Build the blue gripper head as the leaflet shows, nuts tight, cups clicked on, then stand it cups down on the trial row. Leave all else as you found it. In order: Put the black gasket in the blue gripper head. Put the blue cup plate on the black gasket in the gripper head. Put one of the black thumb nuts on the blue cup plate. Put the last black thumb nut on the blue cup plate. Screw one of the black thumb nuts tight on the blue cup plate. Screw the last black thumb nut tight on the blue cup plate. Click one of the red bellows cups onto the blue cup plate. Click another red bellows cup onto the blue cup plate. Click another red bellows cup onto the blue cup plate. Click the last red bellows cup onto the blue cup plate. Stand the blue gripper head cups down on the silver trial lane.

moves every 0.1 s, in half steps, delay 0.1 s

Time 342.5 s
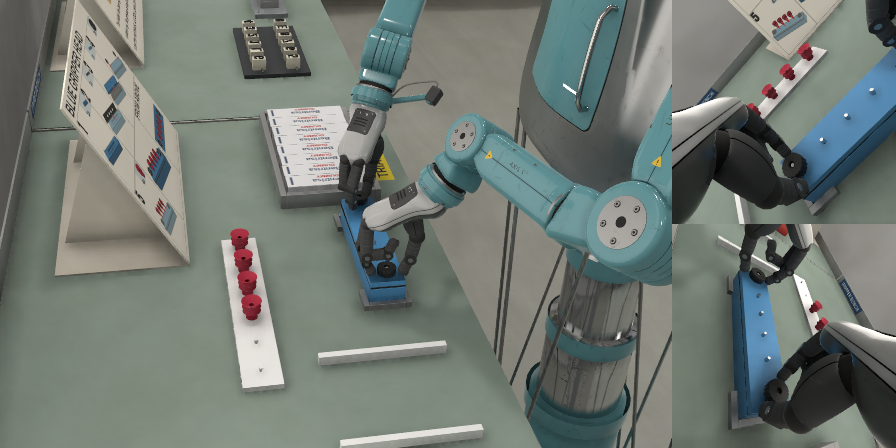C533 R516687565500600500454500411017t515525624i517569625m506544569e548612650 L525687518500600500600500508017t515475624i515431625m507457575e585631455

Rt489509500i510492500
Rt498510499i503491499
Rt506511499i496490498
Rt509511499i494489497
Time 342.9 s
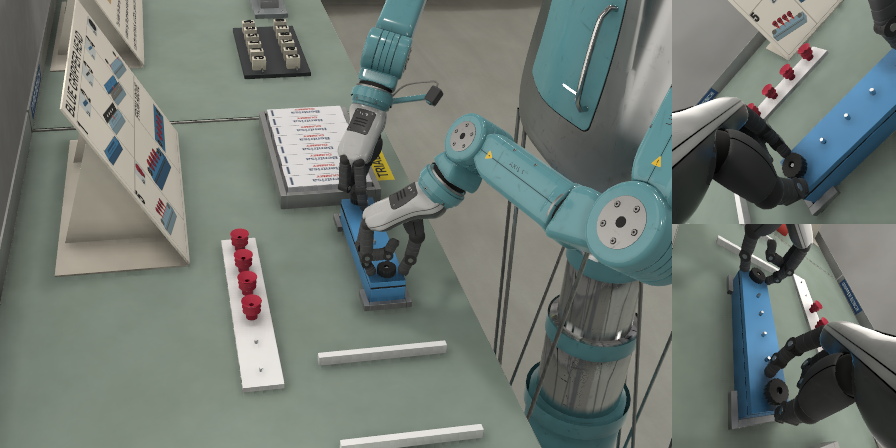C533 R516687565500600500453500411005t499533624i531561625m506544569e548612650 L525687518500600500600500508017t515475624i515431625m507457575e585631455

Rt509507500i494493498
Rt510506499
Ri494494498
Rt511507498i494494497
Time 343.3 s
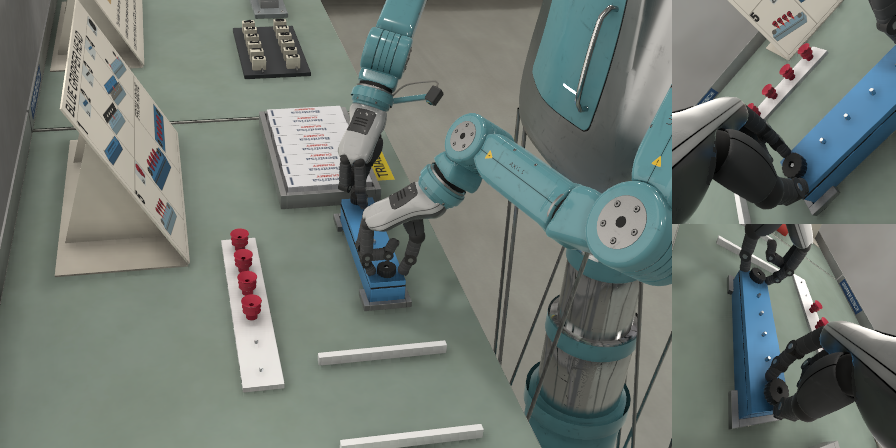C533 R516687565500600500454500411003t502533625i528559625m506544569e548612650 L525687518500600500600500508017t515475624i515431625m507457575e585631455

Rt511508498i493494497
Rt512509497i493493497
Rt511510497i494492497
Rt510511497i496491497
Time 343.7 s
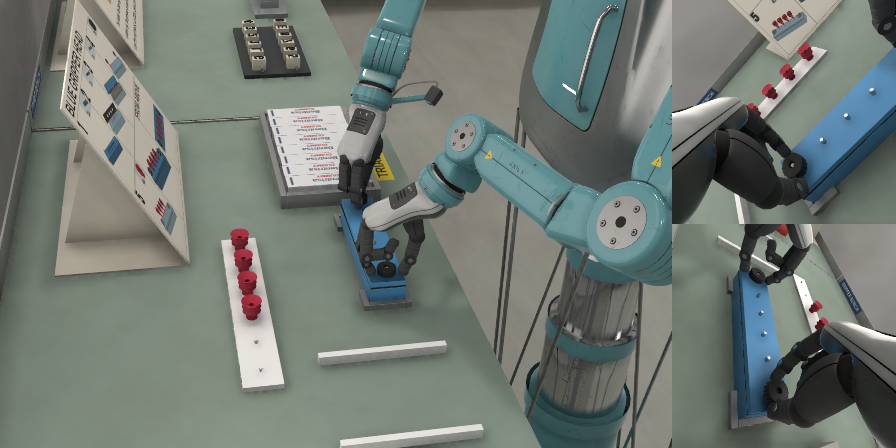C533 R516687565500600500454500411009t509529625i521563625m506544569e548612650 L525687518500600500600500508017t515475624i515431625m507457575e585631455

hold
Rt504500499i498502500
Rt503497499i499505500
Rt502496499
